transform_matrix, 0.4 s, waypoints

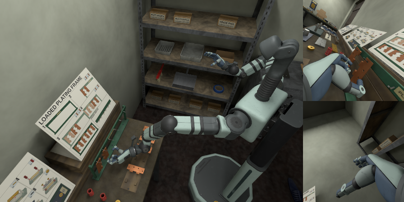R 480 -176 335, 38 91 17, 83 -41 37, 81, tips 13 -10 103, 18 89 104, 3 90 105, -11 90 102. L 486 681 102, 87 49 -8, 49 -87 2, 32, tips 13 -8 92, 13 -70 92, 5 -36 62, -8 -34 55. Base. Camera -71 869 1103, 50 -47 -73, -68 -73 -1
right matrix: -0.408 0.832 0.376 0.480 -0.005 -0.414 0.910 -0.176 0.913 0.370 0.173 0.335; gripper: 0.081; thumb: 0.013 -0.010 0.103; index: 0.018 0.089 0.104; middle: 0.003 0.090 0.105; ring: -0.011 0.090 0.102
left matrix: 0.057 0.495 0.867 0.486 0.059 -0.869 0.492 0.681 0.997 0.023 -0.078 0.102; gripper: 0.032; thumb: 0.013 -0.008 0.092; index: 0.013 -0.070 0.092; middle: 0.005 -0.036 0.062; ring: -0.008 -0.034 0.055
base: 0.000 0.000 0.000

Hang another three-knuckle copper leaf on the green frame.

right matrix: -0.409 0.832 0.376 0.479 -0.005 -0.414 0.910 -0.176 0.913 0.370 0.173 0.335
left matrix: 0.496 0.574 0.652 0.445 0.279 -0.816 0.507 0.607 0.822 -0.070 -0.565 0.100; gripper: 0.033; index: 0.013 -0.070 0.091
